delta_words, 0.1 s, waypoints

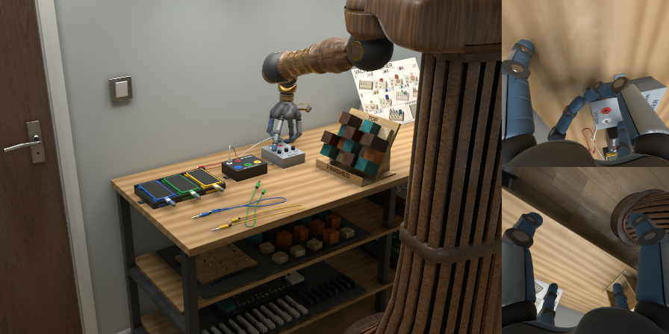R 885 655 2240, 0 100 0, -93 0 -38, 195, tips 0 -110 179, 109 0 179, 0 109 179, -109 0 179. L 130 904 2365, -6 99 -14, 94 0 -35, 3, tips 0 10 162, 121 0 175, 3 -12 163, -125 0 173. Base. Camera 938, 0 39 92, 100 1 0

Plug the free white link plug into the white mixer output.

R left 1 tipaway 0t500500500i500500500m500500500r500500500 L left 1 down 5 near 3 close 3t500499499i511500494m498502499r493500496 B500500500
